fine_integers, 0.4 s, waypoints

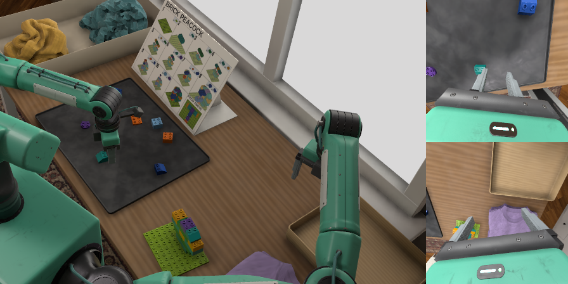R 623 -416 279, -1 0 -100, 0 -100 0, 110. L 498 172 76, 1 0 -100, -62 -79 0, 43. Camera -204 -578 1225, 60 34 -73, 58 -81 10
62333,-41648,27863,-31403,11,81,11000,49814,17156,7607,29666,-10286,130,4324

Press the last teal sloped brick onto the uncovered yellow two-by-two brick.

62322,-41616,27878,-31413,12,79,11000,50771,22153,5187,30437,-7916,39,4324
